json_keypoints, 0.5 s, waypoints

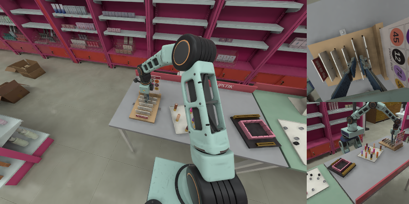R 503 314 49, 1 0 -100, 100 -2 1, 16. Base. Camera -5 151 672, 62 14 -77, 22 -98 0
{"arm": {"points": [502.4, 314.9, 169.0, 485.6, 314.7, 48.9, 521.1, 313.9, 49.2]}, "base": [0.0, 0.0, 0.000]}

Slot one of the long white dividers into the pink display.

{"arm": {"points": [502.3, 314.9, 169.6, 493.3, 314.6, 49.5, 513.3, 314.1, 49.7]}}
